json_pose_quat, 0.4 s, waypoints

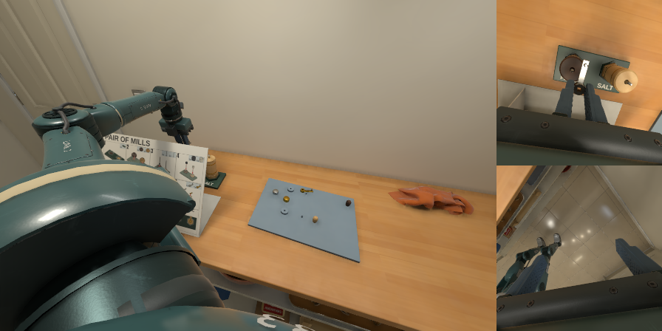R 390 -546 1254, 0 0 -100, 0 -100 0, 110. L 338 720 1058, 14 9 -99, 51 -86 0, 18. Base. Head 47 37. Camera 88 64 1440, 55 58 -60, 73 -68 0
{"right": {"position": [0.390, -0.546, 1.254], "rotation": [0.000, -1.000, 0.000, 0.000], "gripper": 0.110}, "left": {"position": [0.338, 0.720, 1.058], "rotation": [0.025, -0.961, -0.265, -0.082], "gripper": 0.018}, "base": [0.000, 0.000, 0.000], "head": [0.819, 0.645]}

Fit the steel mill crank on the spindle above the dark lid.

{"left": {"position": [0.334, 0.726, 1.045], "rotation": [0.027, -0.961, -0.264, -0.082], "gripper": 0.010}, "head": [0.817, 0.645]}
